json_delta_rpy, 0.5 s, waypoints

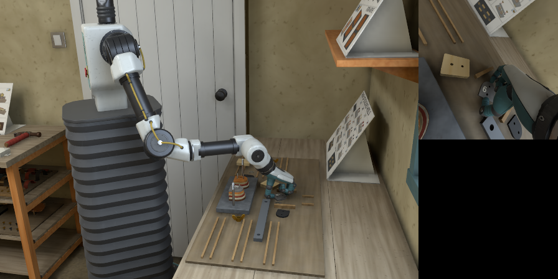R 482 -411 808, 0 0 -100, 100 -1 0, 25, tips 16 19 107, 17 74 108, 6 44 66, -10 40 59, -21 40 53. Base. Camera -143 -1591 1486, 28 90 -32, 95 -31 -4

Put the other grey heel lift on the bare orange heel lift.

{"arm": {"position": {"x": 0.1, "y": 0.1, "z": 4.0}, "grip": 0.11, "thumb": {"thumb_x": 0.3, "thumb_y": 4.3, "thumb_z": -1.2}, "index": {"index_x": 0.2, "index_y": -4.6, "index_z": -1.1}, "middle": {"middle_x": 0.0, "middle_y": 1.0, "middle_z": -3.5}, "ring": {"ring_x": -1.0, "ring_y": 1.8, "ring_z": -2.5}, "little": {"little_x": 0.0, "little_y": 1.0, "little_z": -2.3}}, "base": {"forward": 0.0, "left": -0.2, "turn_left": 0.0}}
